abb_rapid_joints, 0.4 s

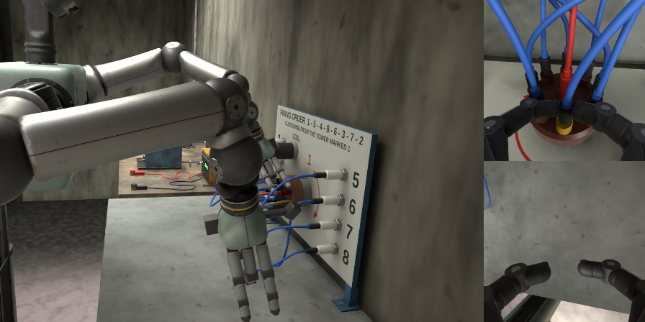R joints 112 91 -100 113 -82 18 -154, 441 -428 257, 21 34 -92, 1 -94 -35, 25, tips 0 -22 128, 23 103 129, 0 20 131, -23 101 130. L joints 113 18 -116 90 -63 -1 71, 669 79 252, 42 -1 -91, 2 100 0, 8, tips 0 15 128, 23 -101 131, 0 -10 130, -23 -100 132. Torso joints 820. Base. Camera 245 -1051 602, 27 93 -23, 96 -26 6
T_ROB_R: MoveAbsJ [111.7,91.1,-99.6,112.5,-81.7,18.0,-153.5], vmax, fine, tool0;
T_ROB_R: g_MoveTo 24.8;
T_ROB_R: Set_thumb [0.0,-22.2,128.5];
T_ROB_R: Set_index [23.0,102.5,129.0];
T_ROB_R: Set_middle [0.0,20.4,130.9];
T_ROB_R: Set_ring [-23.0,101.4,130.3];
T_ROB_L: MoveAbsJ [113.3,17.8,-115.8,89.6,-62.9,-1.2,71.0], vmax, fine, tool0;
T_ROB_L: g_MoveTo 7.9;
T_ROB_L: Set_thumb [0.0,15.4,128.3];
T_ROB_L: Set_index [23.0,-100.9,130.7];
T_ROB_L: Set_middle [0.0,-10.2,130.4];
T_ROB_L: Set_ring [-23.0,-100.0,131.5];
Set_torso [819.7];
Set_base [0.0,0.0,0.0];

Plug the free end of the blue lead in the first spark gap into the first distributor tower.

T_ROB_R: MoveAbsJ [111.6,90.9,-99.7,112.3,-81.6,18.0,-153.6], vmax, fine, tool0;
T_ROB_R: g_MoveTo 25.1;
T_ROB_R: Set_thumb [0.0,-22.1,128.5];
T_ROB_R: Set_index [23.0,103.4,129.0];
T_ROB_R: Set_middle [0.0,21.4,130.8];
T_ROB_R: Set_ring [-23.0,102.4,129.5];
T_ROB_L: MoveAbsJ [112.9,17.2,-116.0,87.8,-62.6,-0.8,70.0], vmax, fine, tool0;
T_ROB_L: g_MoveTo 0.0;
T_ROB_L: Set_thumb [0.0,-1.1,116.9];
T_ROB_L: Set_index [23.0,-105.0,126.7];
T_ROB_L: Set_middle [0.0,17.8,107.2];
T_ROB_L: Set_ring [-23.0,-103.3,127.9];
Set_base [-0.1,0.0,0.0];
